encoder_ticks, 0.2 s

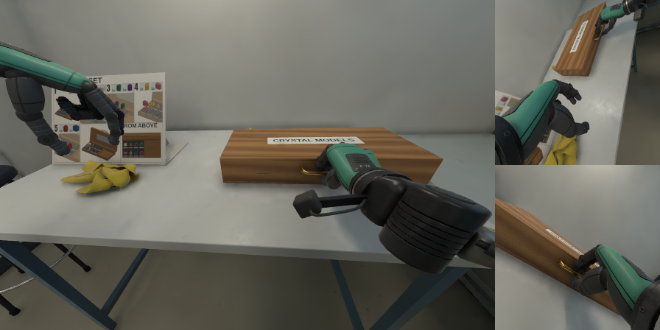R joints 93 55 -66 136 10 -80 75, 618 -124 51, 65 1 -76, 76 0 65, 5, tips 15 37 123, 26 58 127, 5 57 125, -10 43 56, -22 42 51. L joints 143 75 -78 102 114 -90 -10, 519 296 176, -1 2 -100, -70 71 2, 49, tips 16 -15 125, 24 -79 125, 6 -78 126, -10 -41 66, -21 -39 60. Torso joints 45. Base. Head 6 5. Camera 293 10 267, 85 10 -51, 9 -99 -5
3109,2678,1301,3590,2167,1140,2900,5,15,37,123,26,58,127,5,57,125,-10,43,56,-22,42,51,3677,2900,1159,3204,3344,1021,1930,49,16,-15,125,24,-79,125,6,-78,126,-10,-41,66,-21,-39,60,45,0,0,2048,2117,2104

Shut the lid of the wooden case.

3110,2677,1301,3588,2169,1140,2899,23,15,29,124,24,70,126,5,67,125,-10,42,60,-21,40,56,3677,2900,1159,3204,3344,1021,1930,49,15,-15,125,24,-78,125,6,-78,126,-10,-41,66,-21,-39,60,45,0,0,2048,2117,2104
